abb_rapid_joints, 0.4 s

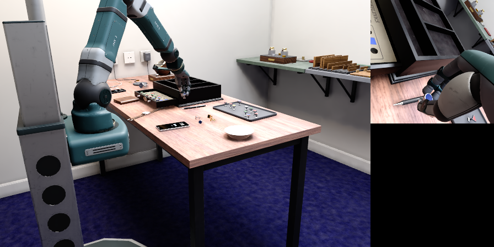R joints -34 22 111 6 -5, 524 334 82, 8 0 -100, 79 62 6, 9, tips 16 35 124, 21 60 126, 4 58 126. Torso joints 469. Base. Camera -80 -1011 419, 39 87 -31, 91 -42 -3
MoveAbsJ [-34.5,22.4,111.2,5.9,-4.5], vmax, fine, tool0;
g_MoveTo 9.2;
Set_thumb [16.0,35.2,124.4];
Set_index [20.8,60.4,125.7];
Set_middle [4.0,58.4,125.7];
Set_torso [469.0];
Set_base [0.0,0.0,0.0];

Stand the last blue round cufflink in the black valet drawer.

MoveAbsJ [-44.4,22.9,110.6,6.5,-3.9], vmax, fine, tool0;
g_MoveTo 0.0;
Set_thumb [16.0,41.9,123.2];
Set_index [21.1,56.7,124.5];
Set_middle [4.4,55.9,124.7];
